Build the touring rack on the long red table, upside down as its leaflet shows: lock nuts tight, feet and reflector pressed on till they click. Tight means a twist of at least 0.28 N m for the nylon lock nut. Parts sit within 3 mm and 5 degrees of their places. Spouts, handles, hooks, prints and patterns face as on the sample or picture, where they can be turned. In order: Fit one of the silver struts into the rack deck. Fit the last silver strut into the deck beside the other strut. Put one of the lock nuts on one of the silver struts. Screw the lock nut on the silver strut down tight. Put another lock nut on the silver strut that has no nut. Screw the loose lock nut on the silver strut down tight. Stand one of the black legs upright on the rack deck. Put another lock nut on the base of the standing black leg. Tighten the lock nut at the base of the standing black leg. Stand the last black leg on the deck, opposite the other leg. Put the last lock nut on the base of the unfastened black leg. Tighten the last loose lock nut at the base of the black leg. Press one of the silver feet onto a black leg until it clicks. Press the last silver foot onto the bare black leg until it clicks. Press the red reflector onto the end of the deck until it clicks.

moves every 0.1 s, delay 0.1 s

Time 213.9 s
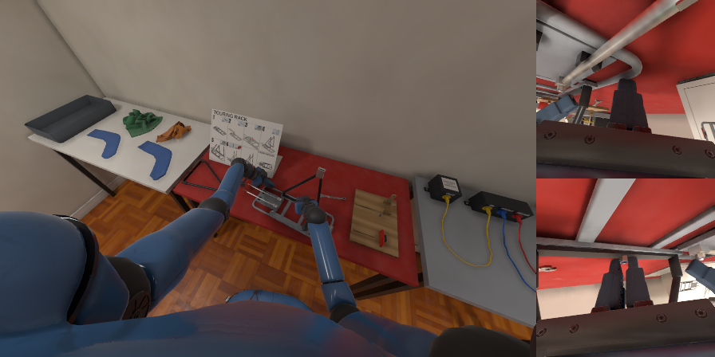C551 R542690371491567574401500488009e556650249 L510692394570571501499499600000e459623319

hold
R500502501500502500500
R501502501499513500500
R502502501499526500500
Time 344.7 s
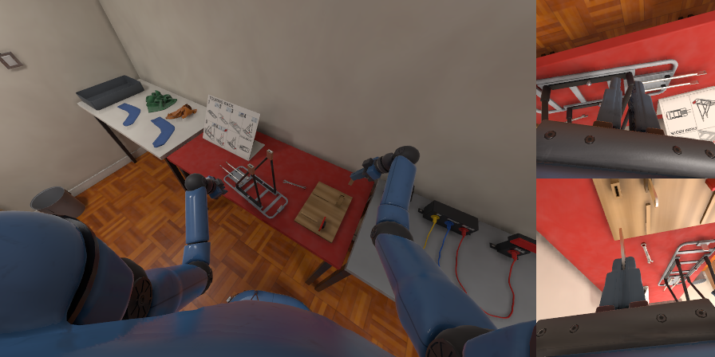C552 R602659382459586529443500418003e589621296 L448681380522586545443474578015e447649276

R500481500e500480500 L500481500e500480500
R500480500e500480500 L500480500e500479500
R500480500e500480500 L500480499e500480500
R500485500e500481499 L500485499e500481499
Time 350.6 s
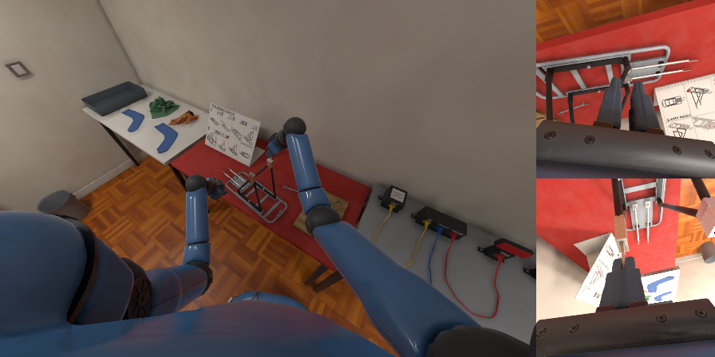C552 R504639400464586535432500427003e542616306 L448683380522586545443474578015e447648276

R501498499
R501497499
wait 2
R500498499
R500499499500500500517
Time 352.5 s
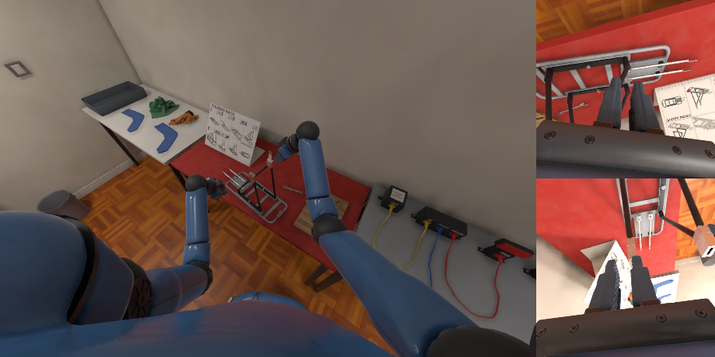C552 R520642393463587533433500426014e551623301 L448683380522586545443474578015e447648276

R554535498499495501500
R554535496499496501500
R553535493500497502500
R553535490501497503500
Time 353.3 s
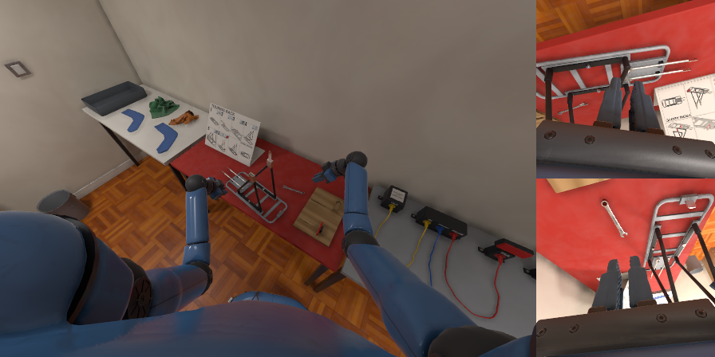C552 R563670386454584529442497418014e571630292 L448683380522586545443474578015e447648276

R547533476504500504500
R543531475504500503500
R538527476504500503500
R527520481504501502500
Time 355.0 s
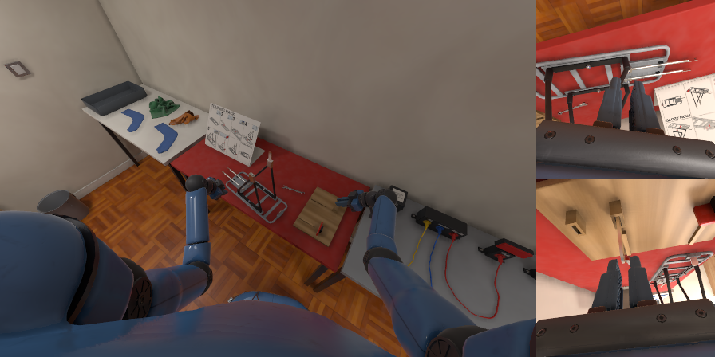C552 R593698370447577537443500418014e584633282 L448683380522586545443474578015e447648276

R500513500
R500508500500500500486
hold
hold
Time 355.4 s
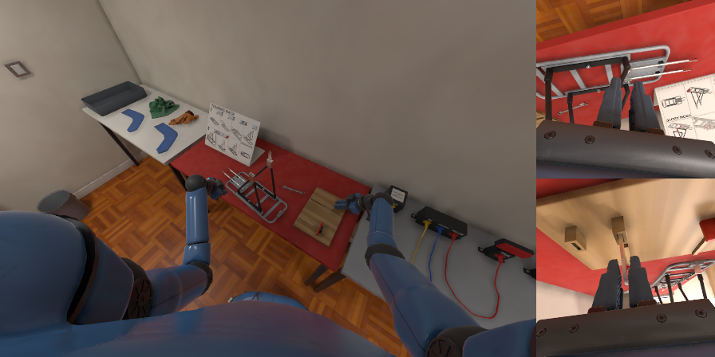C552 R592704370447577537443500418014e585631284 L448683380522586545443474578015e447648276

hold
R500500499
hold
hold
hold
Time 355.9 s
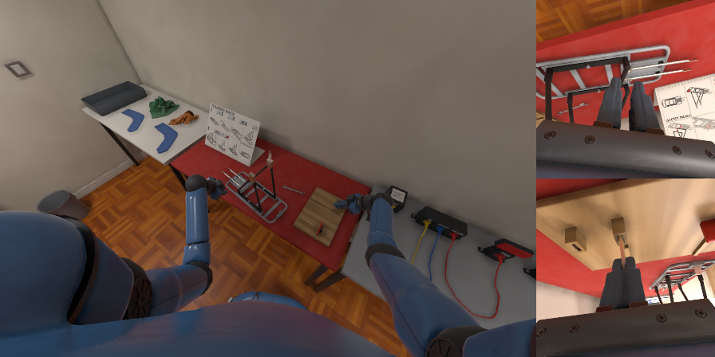C552 R593704370447577537443500418003e585631284 L448683380522586545443474578015e447648276

R500493500
R499485500
R497477502
R493472504
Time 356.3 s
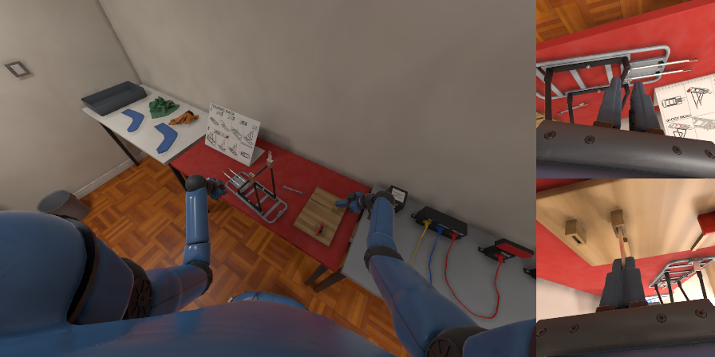C552 R592698371448577537442500418003e584633282 L447683380522587545443474578015e447648276

R481468510499499499500
R469466516498499498500
R460467519497499497500
R455468519497499497500
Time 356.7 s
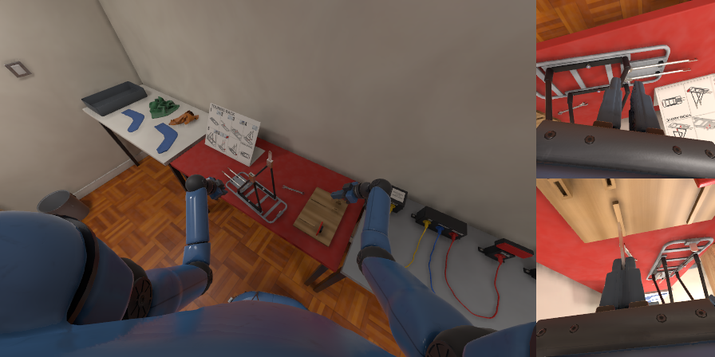C552 R582685376449579535443500418003e580634283 L447683380522586545443474578015e447648276

R452467516
R451467513499500498500
R451467510499501498500
R451467508500501498500
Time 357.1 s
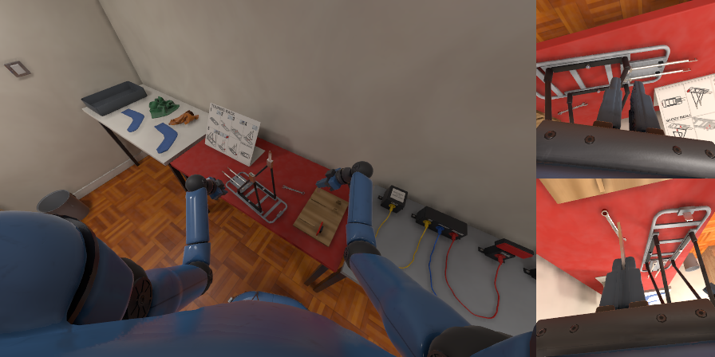C552 R559670383453582532443500418003e569634287 L448683380522587545443474578015e447648276

R450467504501501499500
R450467501501502499500
R449468498500502500500
R449467496501502501500
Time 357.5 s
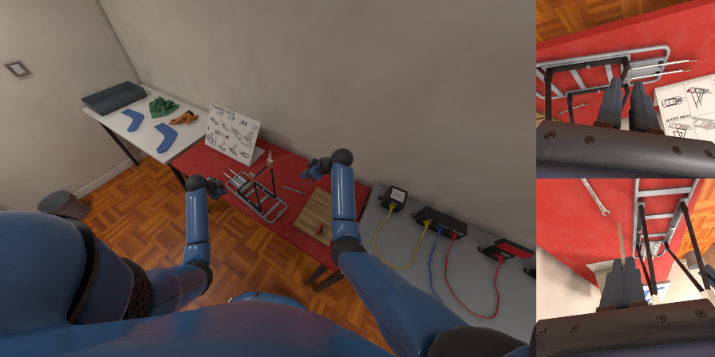C552 R537655384455583534441501419003e559633289 L448683380522587545443474578015e447648276

R450467493501503501500
R450468490501503501500
R450469489502503502500
R450469487502503503500
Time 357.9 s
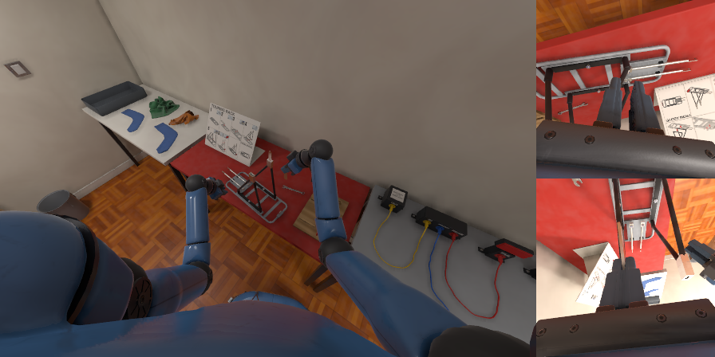C552 R514641380456581538437502423003e550633289 L448683380522587545443474578015e447648276

R449470486502503504500
R449472487502504504500
R451479492501503504500
R455487499501502503500
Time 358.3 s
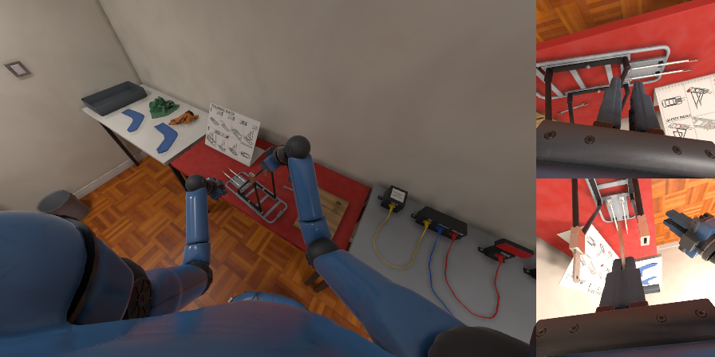C552 R492630376454578543433501426003e540631289 L448683380522586545443474578015e447648276

R469496505501501502500
R484502508
R494503505
hold
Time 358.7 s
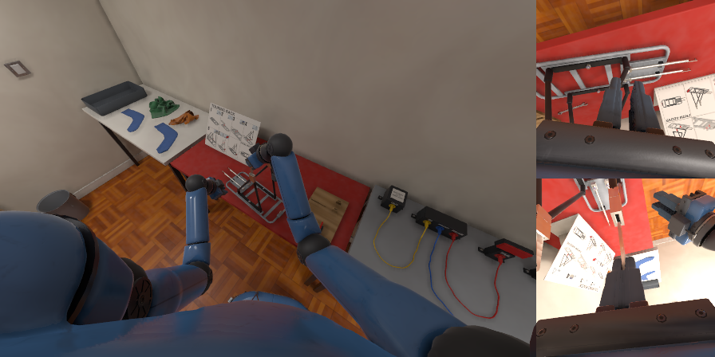C552 R483629378453577544432500427003e536629290 L448683380522586545443474578015e448648276

hold
hold
R501503500
R501507500
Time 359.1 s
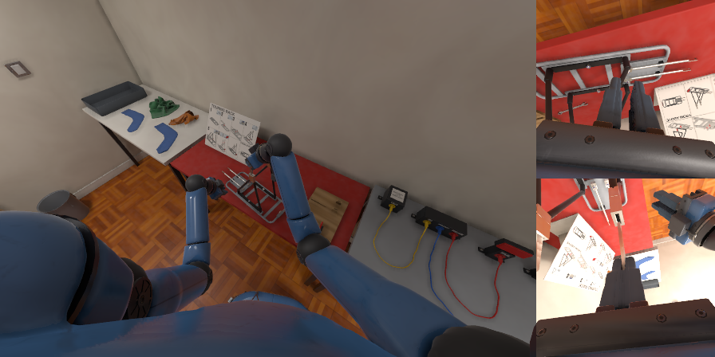C552 R483629378453577544432500427003e535629291 L448683380522586545443474578015e447648276

R501509500
R501508500
R501505500
hold
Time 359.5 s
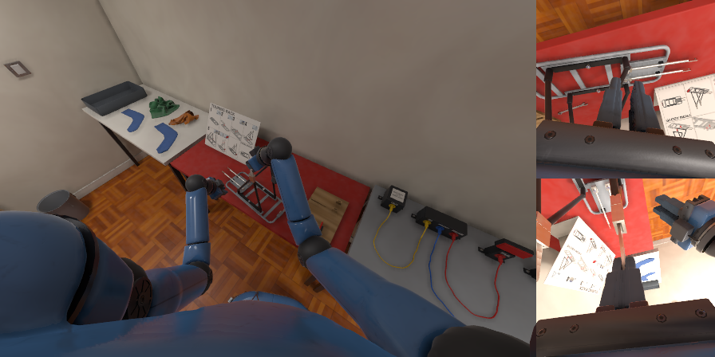C552 R483633378453577544432500427003e536630289 L448683380522586545443474578015e447648276

hold
hold
R500504499
R500509499
R500512500
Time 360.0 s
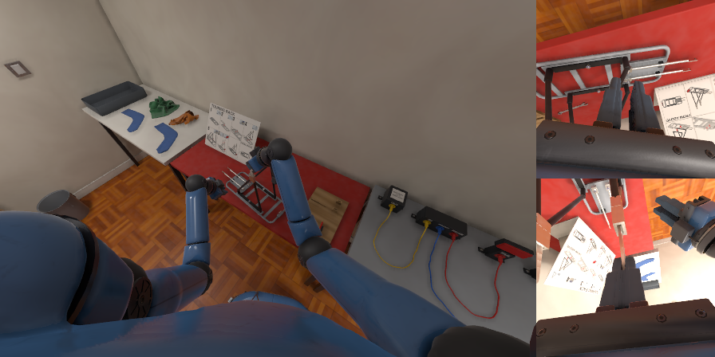C552 R483635378453577544432500427003e536631288 L448683380522586545443474578015e447648276

R500512500
R500511499
R500509500
R501512500
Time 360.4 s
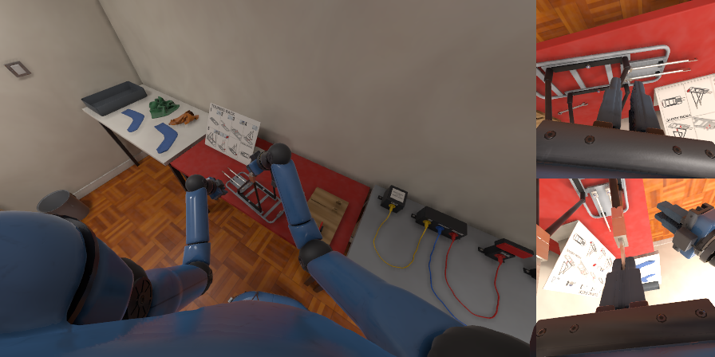C552 R483638378453576544432500427003e537632287 L448683380522586545443474578015e447648276

R501515500
R501516500
hold
R501516500498500499500
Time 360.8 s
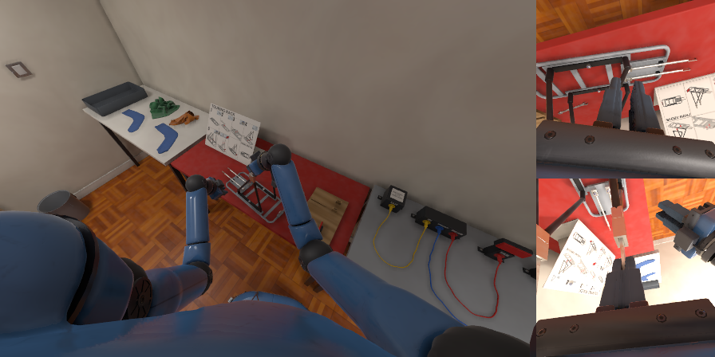C551 R483638379452576545432500427003e537632288 L448683380522586545443474578015e447648277

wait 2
R501513500
R501510500
R501507500
R501503500
R501500499
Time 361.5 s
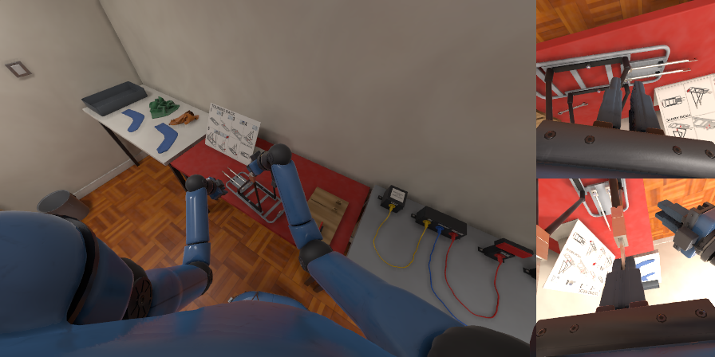C552 R483638378452576544432500427003e537632287 L448683380522586545443474578015e447648276

R501498499
R501497499
hold
hold
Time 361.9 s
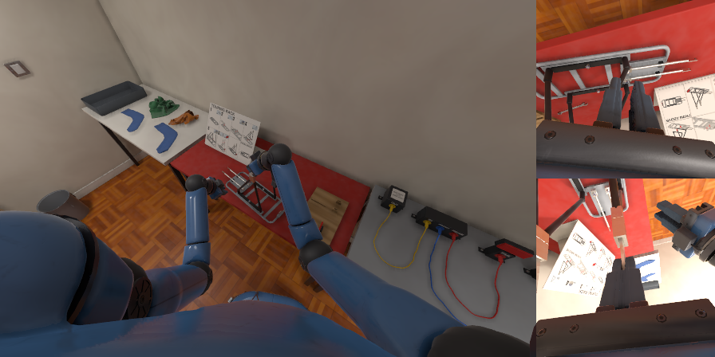C552 R483638378452576544432500427003e537632287 L448683379522587545443474578015e447648276

R500498499
R500499500500500500517
hold
hold
hold
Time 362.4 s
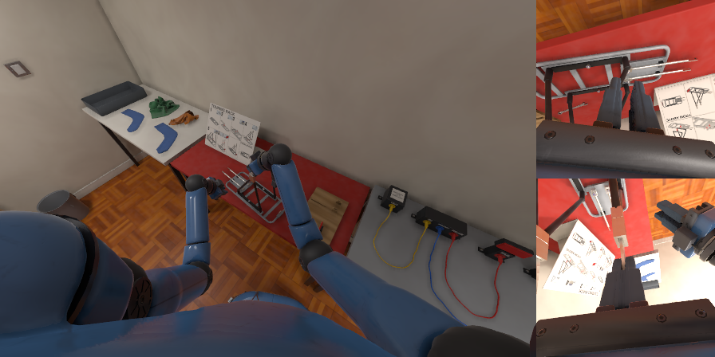C552 R483638378452576544432500427003e537632287 L448683380522586545443474578015e447648276

hold
R500501499
R501501498
R505499495
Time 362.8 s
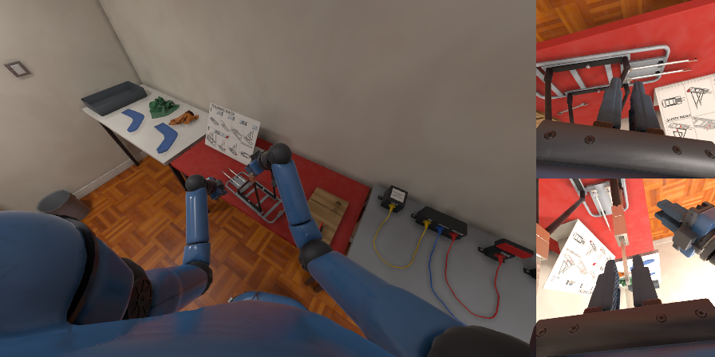C552 R483638378452576544432500427020e537632287 L448683380522586545443474578015e447648276

R510497491
R517498487499501500500
R523501485498503500506
R533513489494508499500
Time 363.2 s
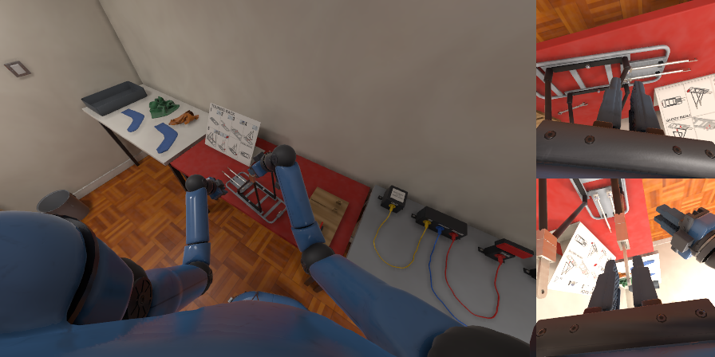C552 R489637374453576544431499427020e540635283 L448683380522586545443474578015e447648276

R542527495490513499500
R545537498488517498500
R547541499487519498500
R547542498487520498500
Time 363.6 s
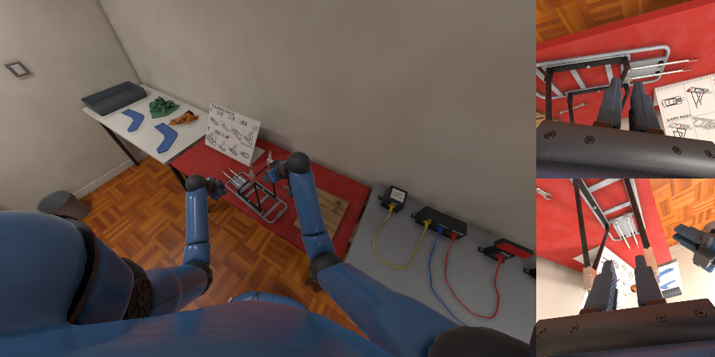C552 R507650371463583541418491444026e547639279 L448683380522586545443474578015e447648276

R547542495487520498500
R547541491487521498500
R547540488487521498500
R546539485488521497500
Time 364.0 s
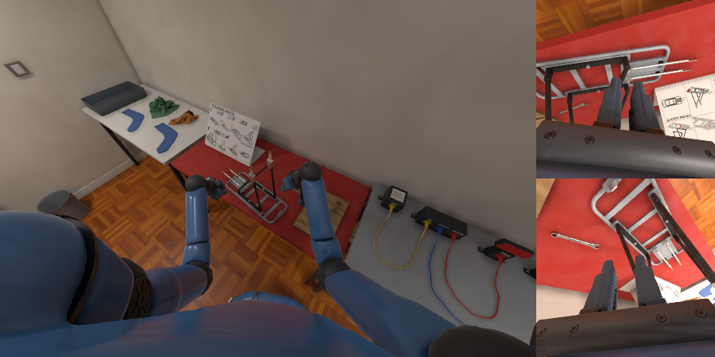C552 R525666369475591534406485471026e551641275 L448683380522586545443474578015e447648276

R545540482488521497500
R544539479488521497500
R543538475488521497500
R542536472488521497500
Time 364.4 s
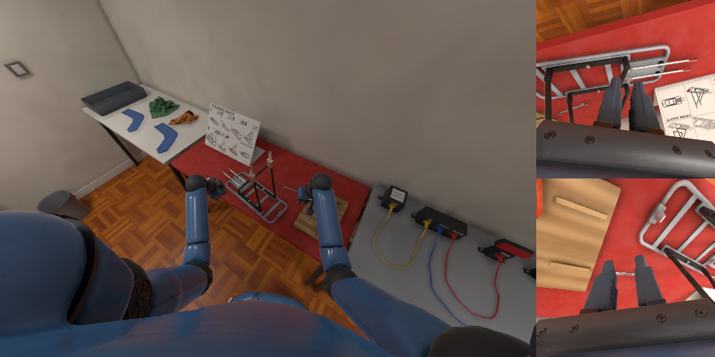C552 R545684361488597522401486505026e556644270 L448683380522586545443474578015e447648276

R541535470488521496500
R536532470489519496500
R530528471491517497500
R522519478493513497500
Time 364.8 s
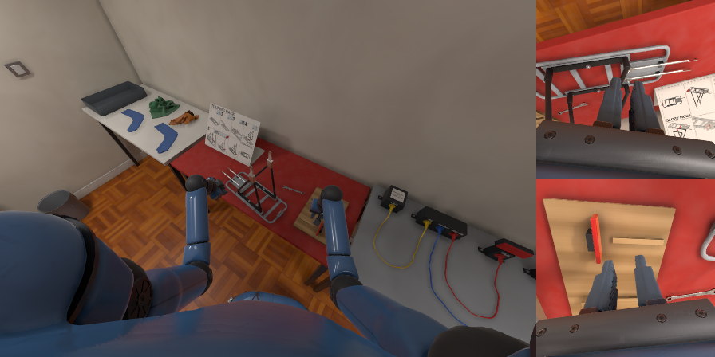C552 R563699348497600507407494537026e559646265 L448683380522586545443474578015e447648276

R513511486496508498500
R506505494498503499500
hold
R499499500
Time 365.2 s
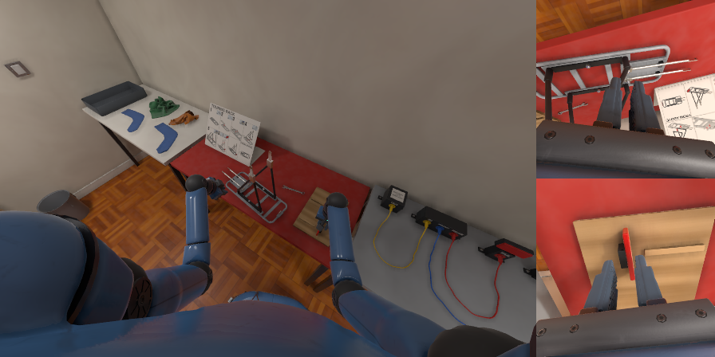C552 R569705342500600500413500549026e560646262 L448683380522586545443474578015e447648276

hold
R500501500
R500506500500501500500
R500511500
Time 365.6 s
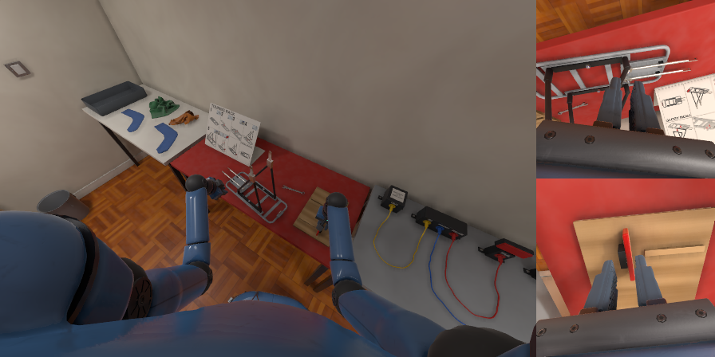C552 R569706342500600500413500549026e560646262 L448683380522586545443474578015e447648276

R499518500500501500500
R499522500500501500500
R499517500
R500510500501501500474
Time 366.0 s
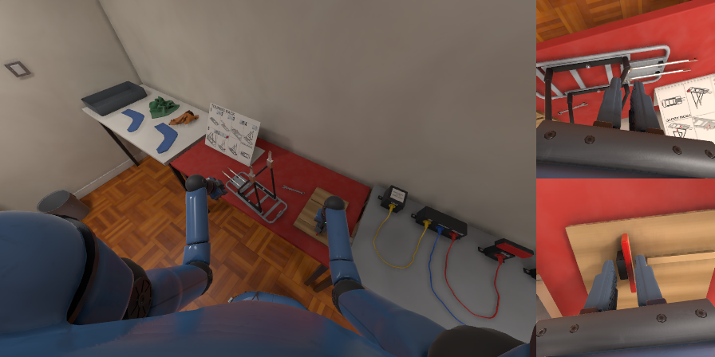C552 R569714341500600499414500551026e560646263 L448683380522586545443474578015e447648276

R500505500
R500502499500500500500
hold
R500499500
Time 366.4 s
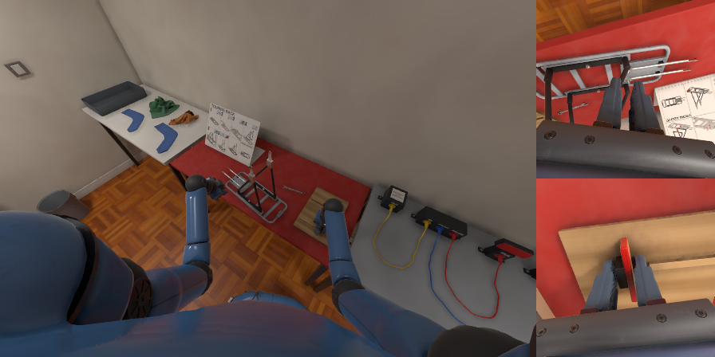C552 R569716342500600500414500551018e560646263 L448683380522586545443474578015e447648276

hold
hold
hold
R500492500
R499484500500499500500
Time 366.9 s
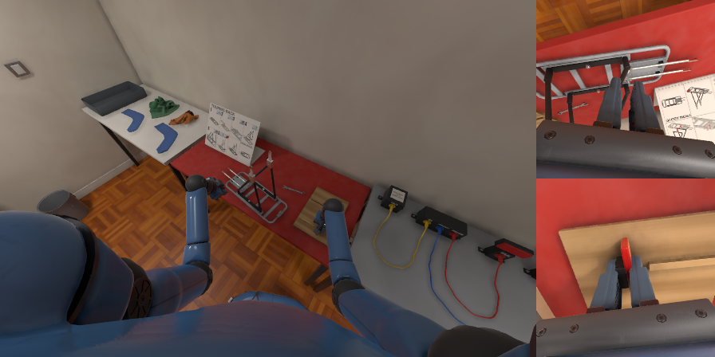C552 R569716341500600500414500551016e560646263 L448683380522586545443474578015e447648276

R496480502500493500500
R493481505500486500500
R489487510500477500500
R485495513500468500500
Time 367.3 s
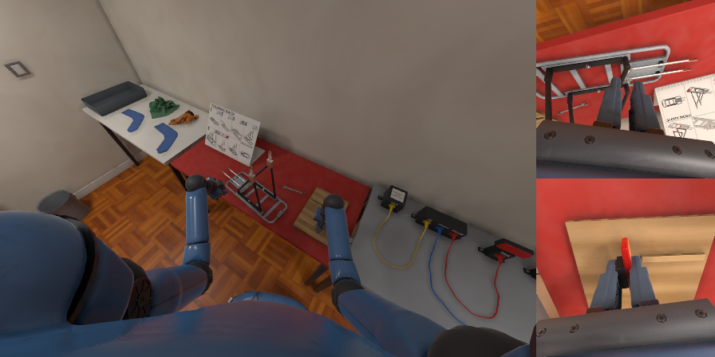C552 R567708343500600500409500542016e560646263 L448683380522586545443474578015e447648276

R482499514500464500500
R481501514500464500500
R481501513500464500500
R481501513500464500500
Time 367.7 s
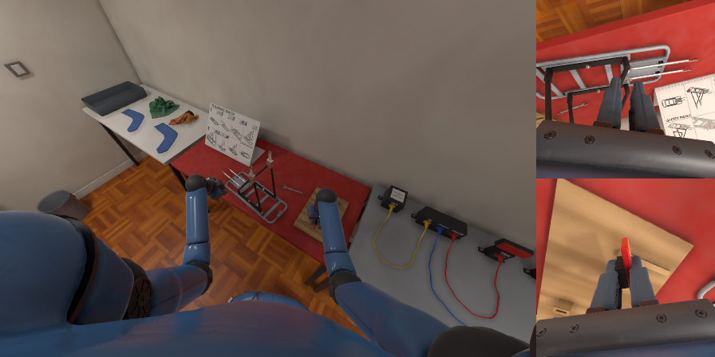C552 R559707349500600500401500485016e557644270 L448683380522587545443474578015e447648276

R480500512500464500500
R479500512500463500500
R479500511500463500500
R479500510500464501500
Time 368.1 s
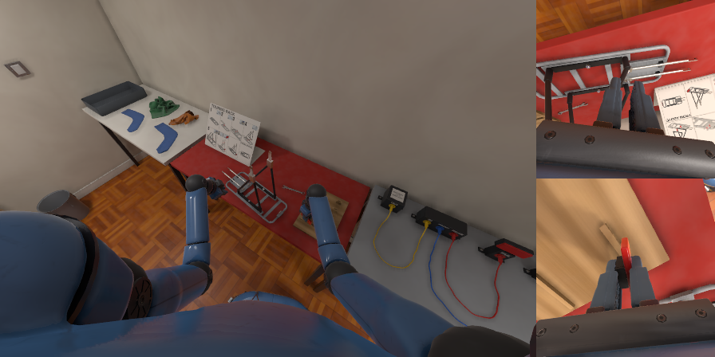C552 R550708355500600500424500435016e554641276 L448683380522586545443474578015e447648276

R479499509500464501500
R478499509500464500500
R477499509501464500500
R477499508501463500500
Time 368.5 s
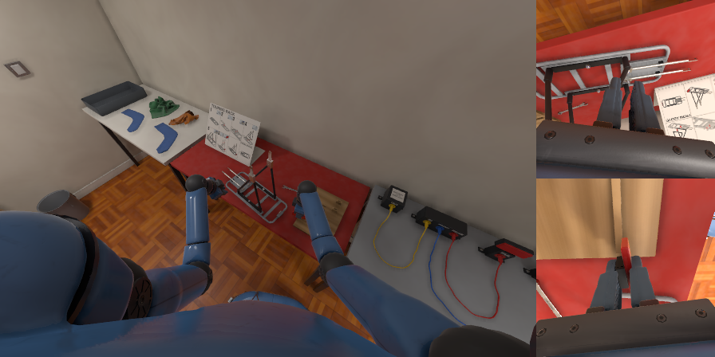C552 R542707359500600499463500407016e551639280 L448683380522586545443474578015e447648276

R477498507500463500500
R477498507500464500500
R476498506500464501500
R476499505500464500500
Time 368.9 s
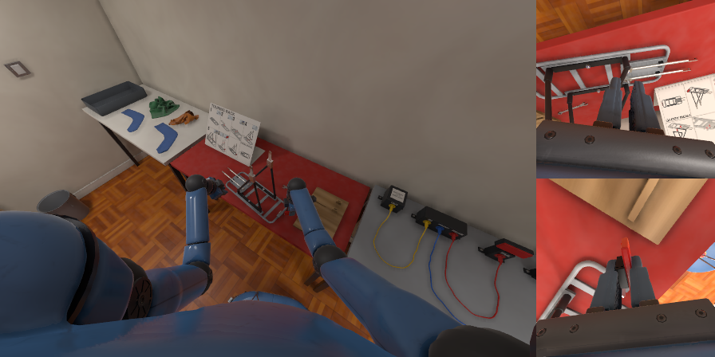C552 R532707362500600500518500402016e547635285 L448683380522586545443474578015e447648276

R478498505500466500500
R480498503500470500500
R485498502500478500500
R491499501500486501500
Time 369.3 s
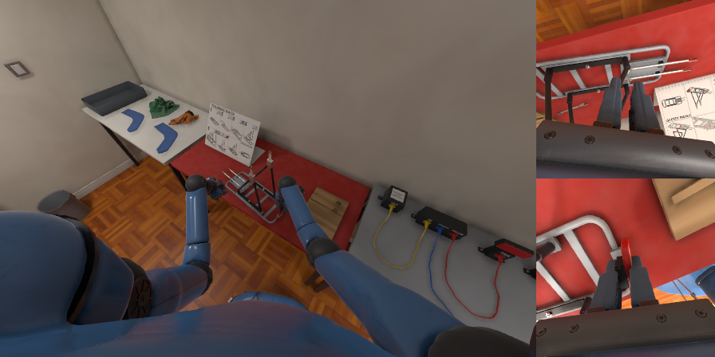C552 R522707364500600500564500423016e542632289 L448683380522586545443474578015e447648276

R496499500500493501500
hold
hold
hold
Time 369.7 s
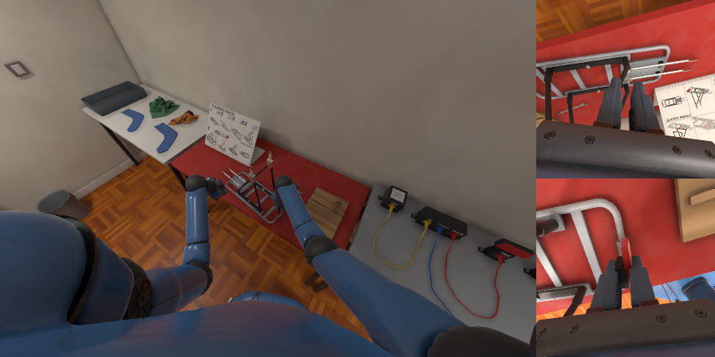C552 R519706364500600500574500432016e541631289 L448683380522586545443474578015e447648276

R501503500
R502506500
R502507500
R501507500
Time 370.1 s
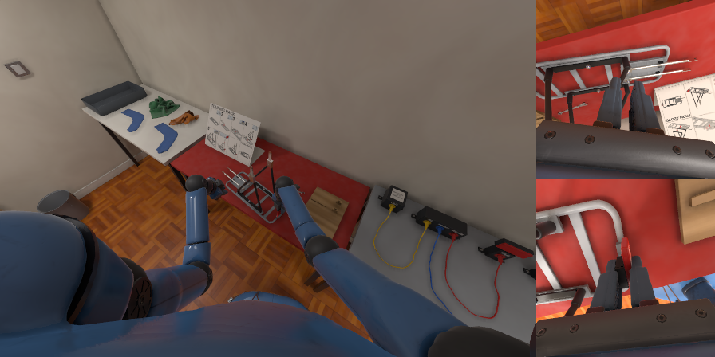C552 R520708364500600500573500432016e541631290 L448683380522586545443474578015e447648276

R500504500
hold
hold
R500505500
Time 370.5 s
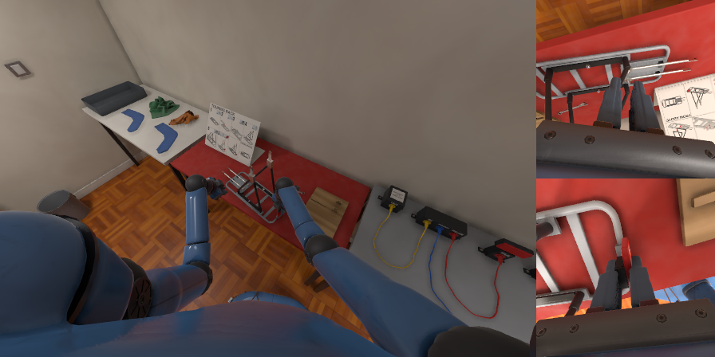C552 R520710365500600500573500432016e541631290 L448683380522586545443474578015e447648276

R500510500
R500511500
R500511500
R500511500
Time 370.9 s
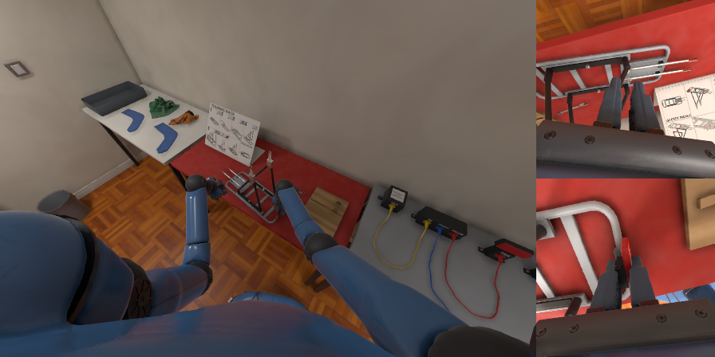C552 R520714364500600500573500432016e541629292 L448683380522586545443474578015e447648276

R500510500
R501512500
R501515500
hold
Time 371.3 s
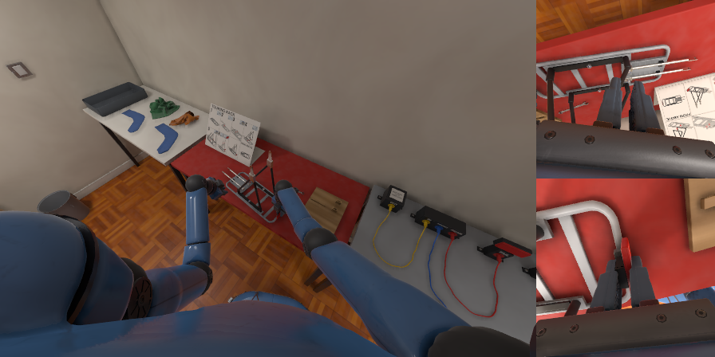C551 R520715367500600500573500432016e540627297 L448682381522586545443474578015e447648278

hold
R501513499
R501510499
R501506500
